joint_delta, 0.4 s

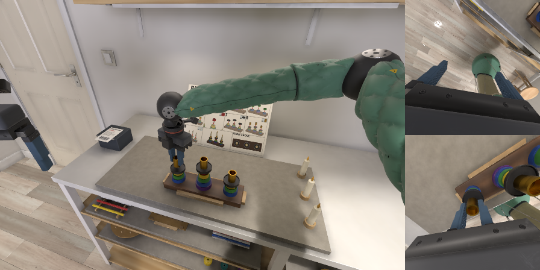R joints 103 22 -105 109 -82 77 -58, 671 72 136, 0 0 -100, -61 -79 0, 26. L joints 124 81 -98 140 -67 102 -119, 447 364 326, 0 0 -100, 0 -100 0, 110. Torso joints 606. Camera 150 1 585, 83 -3 -55, -4 -100 0

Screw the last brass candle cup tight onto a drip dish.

R496500498500496497502474 L500500500499500500500500
